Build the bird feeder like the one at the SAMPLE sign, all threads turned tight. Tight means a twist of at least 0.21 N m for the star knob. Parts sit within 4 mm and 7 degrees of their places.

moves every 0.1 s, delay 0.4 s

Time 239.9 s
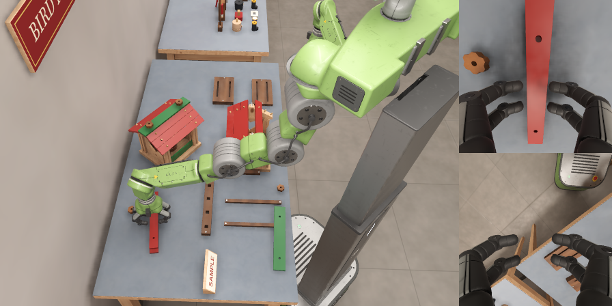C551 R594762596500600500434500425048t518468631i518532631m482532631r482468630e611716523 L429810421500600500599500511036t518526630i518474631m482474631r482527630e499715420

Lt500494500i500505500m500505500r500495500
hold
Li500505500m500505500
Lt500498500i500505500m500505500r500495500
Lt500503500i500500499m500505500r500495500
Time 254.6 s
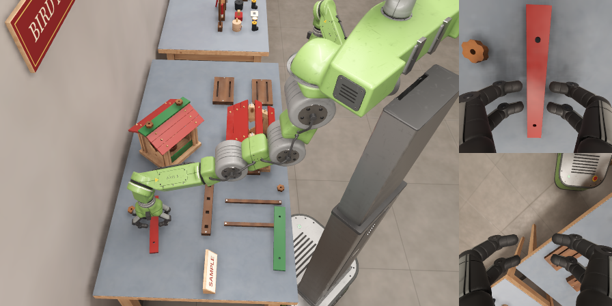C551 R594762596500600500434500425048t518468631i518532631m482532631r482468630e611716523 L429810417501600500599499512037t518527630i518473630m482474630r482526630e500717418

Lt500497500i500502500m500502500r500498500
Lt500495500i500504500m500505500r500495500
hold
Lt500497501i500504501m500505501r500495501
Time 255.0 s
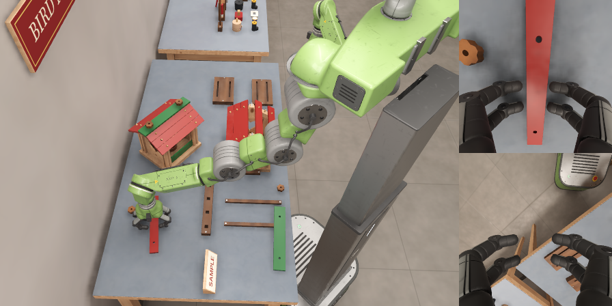C551 R594762596500600500434500425048t518468631i518532631m482532631r482468630e611716523 L429812417500600500599500512037t518527630i518473630m482474630r482526630e499717418

Lt500498501i500504501m500505501r500495501
Li500504500m500499500r500501500
Lt500502500i500501500m500502499r500498499
Lt500499498i500504498m500506497r500494497
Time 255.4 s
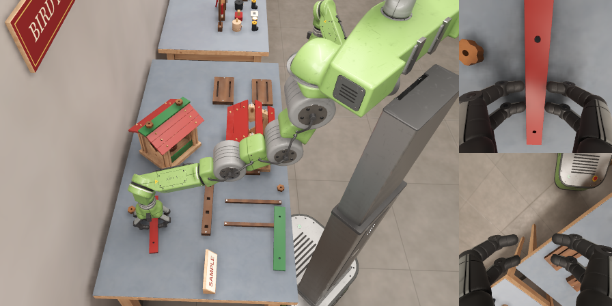C551 R594762596500600500434500425048t518468631i518532631m482532631r482468630e611716523 L429812417500600500599500512029t518522630i518477630m482478630r482522630e499717418

Lt500498498i500505497m500507497r500493497
hold
Li500504499
hold
hold
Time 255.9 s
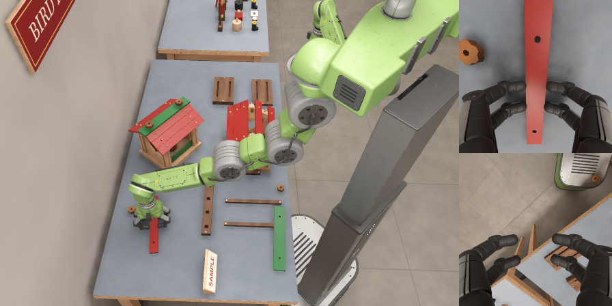C551 R594762596500600500434500425048t518468631i518532631m482532631r482468630e611716523 L429812417500600500599500512026t518522630i518479630m482480630r482521631e499717418

L502497500
L502491501
L505482506500502500500r500493497
L510475514500504500500t500498499i500505498m500507497r500492497
L520473525500507500500t500497499i500506497m500508497r500491496
L527472535500511500500r500490496e533505511
L532474542500514500500t500496498i500507496m500509496r500489495
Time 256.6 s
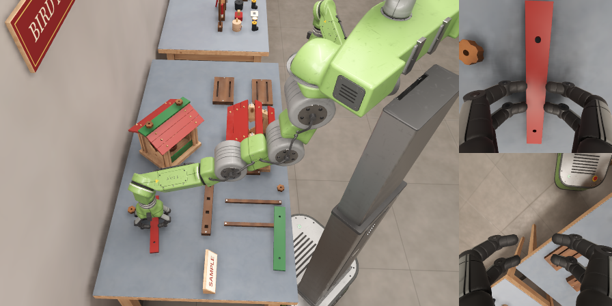C551 R594762596500600500434500425048t518468631i518532631m482532631r482468630e611716523 L429811418501600500599499512025t518521630i518480630m482480630r482521630e500717418

L533477545500514500500t500495498i500508496m500510495
L531482542501512499500i500509496m500511495r500488494
L526486535501510499500
L518491523501507499500
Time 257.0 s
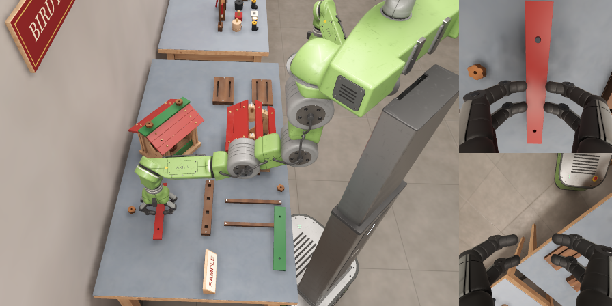C551 R594762596500600500434500425048t518468631i518532631m482532631r482468630e611716523 L437800428500600499600500501025t518521630i518480630m482480630r482521631e512718422

L511494513
L505497506500501500500
L501499502500501500500
hold
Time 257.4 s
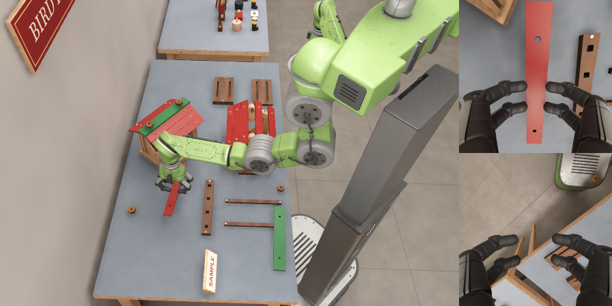C551 R595763596500600500434500425048t518468631i518532631m482532631r482468630e611716523 L450791445499600499599501483025t518521630i518480630m482480630r482521631e524718425

hold
B499500500
B492498504
B478494511
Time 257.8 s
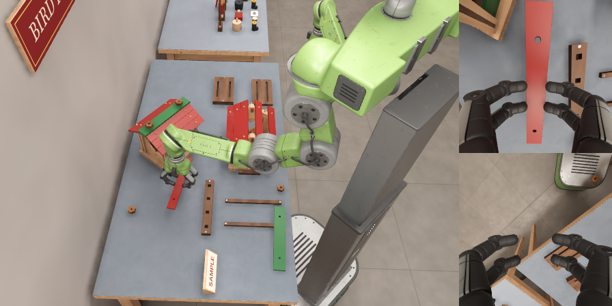C551 R594762596500600500434500425048t518468631i518532631m482532631r482468630e611716523 L453790449499600499598500479025t518521630i518480630m482480630r482521631e526717426

B463490519
B453488524
B447486527
B446486527
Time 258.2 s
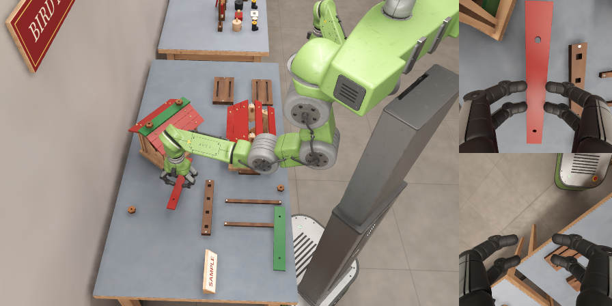C551 R594763596500600500434500425048t518468631i518532631m482532631r482468630e612716522 L453790448500600499598500480025t518521630i518480630m482480630r482521631e527717425

B451487524
B461490520
B475493513
B490498506
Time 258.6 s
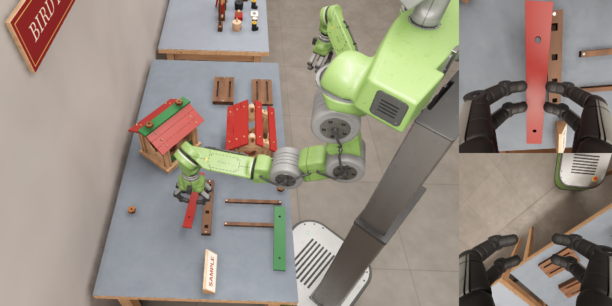C551 R601762584500600500439500421048t518468631i518532631m482532631r482468630e623716512 L470790427500600500599500486025t518521630i518480630m482480630r482521631e546717409

B491503508
B478507520
B463511532
B456513537
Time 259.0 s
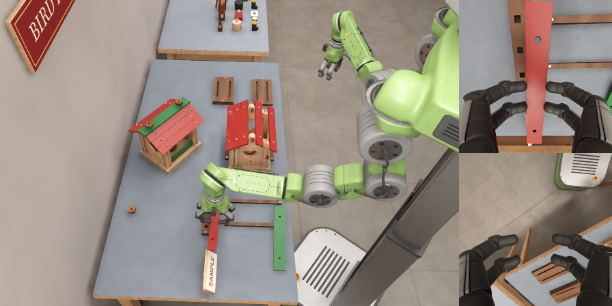C551 R609762574499600500444500417048t518468631i518532631m482532631r482468630e634716504 L488789409499600500600501493025t518521630i518480630m482480630r482521631e562717397

B457512535
B466509527
L499501504 B482505514
hold
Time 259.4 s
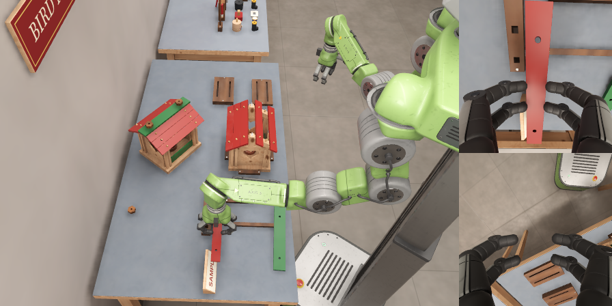C551 R601764568501600499449499414048t518468631i518532631m482532631r482468630e634716496 L490791397501600498600499498025t518521630i518480630m482480630r482521631e569717386

hold
hold
hold
hold
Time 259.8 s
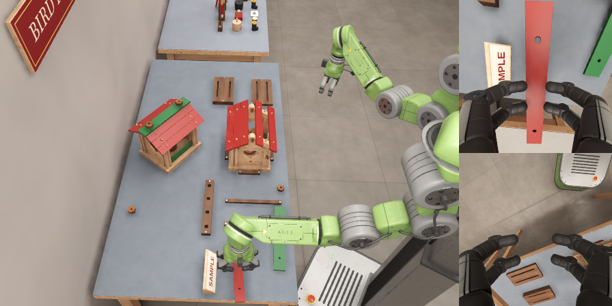C551 R603760547499600502456501410048t518468631i518532631m482532631r482468630e637716484 L506789368499600501600501506025t518521630i518480630m482480630r482521631e580717368

hold
hold
hold
hold
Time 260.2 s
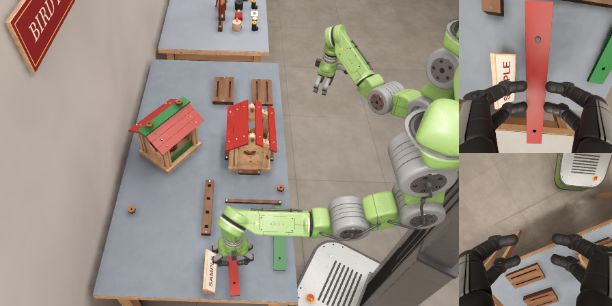C551 R599764554501600499456500410048t518468631i518532631m482532631r482468630e636716485 L502791374500600499600500506025t518521630i518480630m482480630r482521631e580717369

R498502503 L498494502
L501485500
L503470498
L503456498
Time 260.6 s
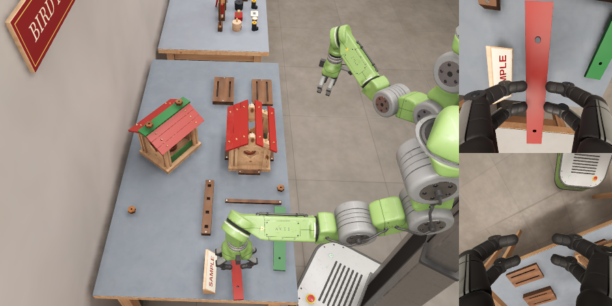C551 R601762550500600500456500410048t518468631i518532631m482532631r482468630e636716485 L504790371500600500600500506025t518521630i518480630m482480630r482521631e580717369

L502447503
L500443511500500500500
L499447523500500501500e496483505
L500456536500500502500e496491508
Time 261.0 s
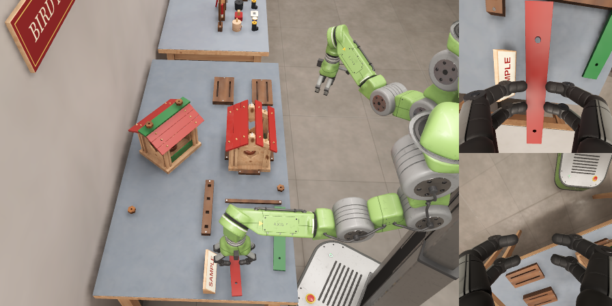C551 R600763552500600500456500410048t518468631i518532631m482532631r482468630e636716485 L503783372500600499600500506025t518521630i518480630m482480630r482521631e581715369

L503469548500501503500e497496512
L505478556500501504500e499496514
L507488561500501505500e500498515
Re500499501 L509494564500502507500e501501516
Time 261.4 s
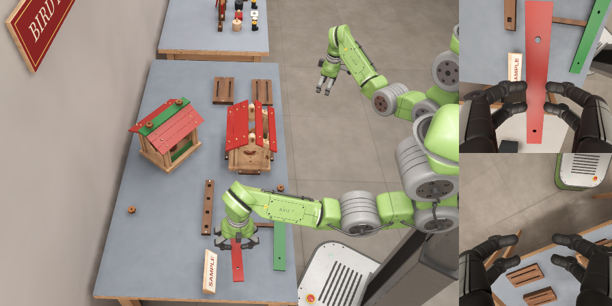C551 R601762551500600500456500410048t518468631i518532631m482532631r482468630e636716485 L503760377498600500600502506025t518521630i518480630m482480630r482521631e581707370

L511499565500502507500e502502517
L511499564501501508500
L513500563501501508500
L514500563501502509500
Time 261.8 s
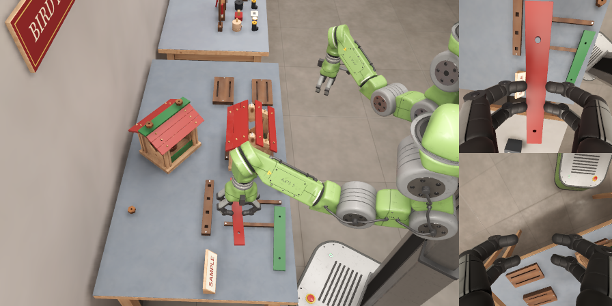C551 R601762551500600500456500410048t518468631i518532631m482532631r482468630e636716485 L505750400491600498599509505025t518521630i518480630m482480630r482521631e581706375

L516501563501502509500
L518500562501502509500
L520499562501502509500
L521500561501502509500
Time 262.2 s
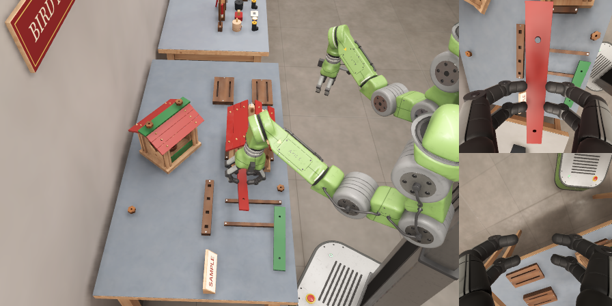C551 R601763551500600500456500410048t518468631i518532631m482532631r482468630e636716485 L510750429480598498598520503025t518521630i518480630m482480630r482521631e582706384

L523500560501502508500
L524501560501502507500
L525503559501502507500
L526507557501502506500
